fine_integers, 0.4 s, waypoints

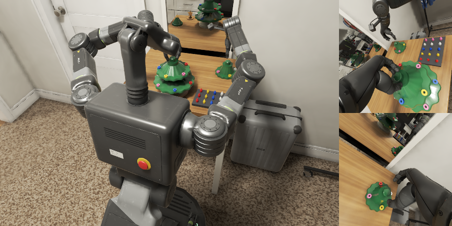R 752 -128 934, 0 0 -100, 100 1 0, 57, tips 15 10 124, 24 82 125, 6 83 125, -10 40 66, -21 39 59. L 511 96 1004, 2 1 -100, -78 62 -1, 32, tips 15 -22 125, 24 -69 126, 6 -69 126, -10 -42 57, -22 -41 52. Base. Camera -377 -325 1596, 63 33 -70, 40 -91 -7
75175,-12796,93400,-22157,-22271,15,5715,1519,1048,12435,2383,8213,12533,599,8312,12537,-1007,3974,6641,-2140,3930,5928,51132,9600,100417,-13630,28122,-31,3220,1498,-2193,12452,2363,-6892,12596,599,-6934,12602,-1010,-4249,5656,-2184,-4144,5157,0,0,0

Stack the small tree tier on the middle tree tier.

75065,-12766,91757,-22098,-22210,-13,4645,1522,1277,12433,2383,7954,12542,597,8053,12540,-1061,3982,6715,-2115,3939,5922,51335,11165,102957,-13607,28121,-34,4453,1505,-1698,12448,2275,-7625,12583,601,-7646,12502,-1010,-4049,6256,-2181,-3929,5676,-51,47,2
